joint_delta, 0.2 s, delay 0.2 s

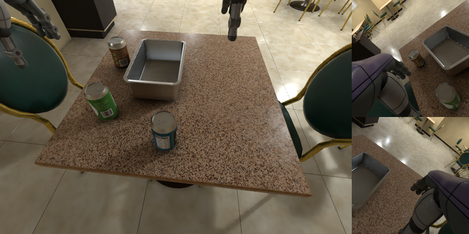R joints 136 32 -73 105 68 -98 69, 558 -60 286, 0 0 -100, 100 0 0, 96, tips 15 -12 123, 21 106 124, 4 106 125, -13 107 122. L joints 97 78 -32 124 77 -90 39, 473 320 253, 0 0 -100, -100 0 0, 90, tips 15 5 124, 21 -99 125, 4 -101 125, -12 -101 122. Torso joints 275. Camera 198 8 428, 59 7 -80, 11 -99 0

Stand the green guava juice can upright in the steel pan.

L413449441545369563581501t500501500i500500500m500500500r500500500
